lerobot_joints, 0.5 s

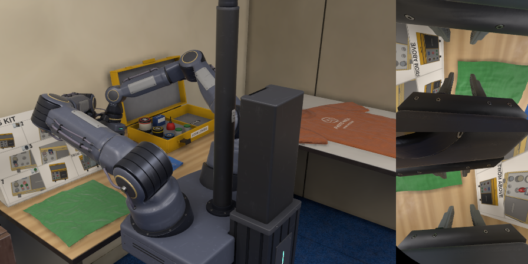R joints 17 63 40 73 -48 59 -53, 589 -103 102, 2 26 -97, 100 -8 0, 38. L joints -1 77 45 60 -67 77 -44, 585 -13 98, 1 0 -100, -100 8 -1, 38. Torso joints 528. Base. Camera -585 792 778, 58 -72 -38, -77 -63 0
{"right_j1.pos": 17.0, "right_j2.pos": 63.5, "right_j3.pos": 39.6, "right_j4.pos": 73.0, "right_j5.pos": -48.3, "right_j6.pos": 59.5, "right_j7.pos": -53.5, "right_grip.pos": 35, "left_j1.pos": -1.2, "left_j2.pos": 76.6, "left_j3.pos": 45.4, "left_j4.pos": 59.9, "left_j5.pos": -66.7, "left_j6.pos": 76.5, "left_j7.pos": -43.7, "left_grip.pos": 34, "t1.pos": 527.8, "forward.pos": 0.0, "left.pos": 0.0, "turn_left.pos": 0.0}

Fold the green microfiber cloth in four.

{"right_j1.pos": 15.4, "right_j2.pos": 57.7, "right_j3.pos": 35.3, "right_j4.pos": 84.6, "right_j5.pos": -49.7, "right_j6.pos": 52.5, "right_j7.pos": -37.9, "right_grip.pos": 35, "left_j1.pos": 5.2, "left_j2.pos": 72.9, "left_j3.pos": 45.8, "left_j4.pos": 65.6, "left_j5.pos": -66.7, "left_j6.pos": 75.4, "left_j7.pos": -54.5, "left_grip.pos": 34, "t1.pos": 527.8, "forward.pos": 0.1, "left.pos": -0.2, "turn_left.pos": 0.0}
